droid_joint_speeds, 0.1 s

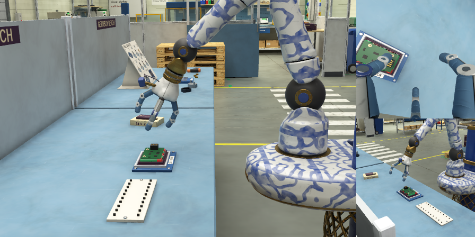R joints 18 11 7 123 -6 19 85, 519 -99 973, 45 -10 -89, -6 -99 9, 110, tips 0 -63 147, 55 31 147, -55 32 147. Torso joints 510. Base. Camera 357 1224 1311, 6 -97 -24, -100 -5 -2

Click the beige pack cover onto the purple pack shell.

[-0.01, 0.00, -0.01, 0.00, 0.00, 0.00, 0.00, 0.13, 0.000, 0.000, 0.000, 0.000, 0.000, 0.000, 0.000, 0.000, 0.000, 0.000, 0.000, 0.000, 0.00]
